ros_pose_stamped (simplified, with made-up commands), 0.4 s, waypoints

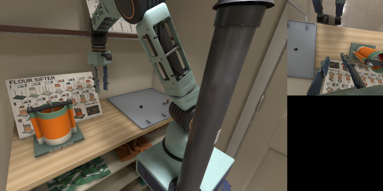R 470 122 244, 0 0 -100, -37 93 0, 45. Base. Camera -167 374 499, 70 -59 -40, -63 -78 6
pose: {position: {x: 0.4704, y: 0.1223, z: 0.2444}, orientation: {x: -0.190, y: 0.982, z: 0.002, w: 0.001}}
gripper: {position: 0.0450}
base: {forward: 0.0000, left: 0.0000, turn_left: 0.000}

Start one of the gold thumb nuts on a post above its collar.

pose: {position: {x: 0.4541, y: -0.0177, z: 0.2092}, orientation: {x: -0.281, y: 0.960, z: -0.002, w: 0.000}}
base: {forward: -0.0001, left: -0.0001, turn_left: 0.000}
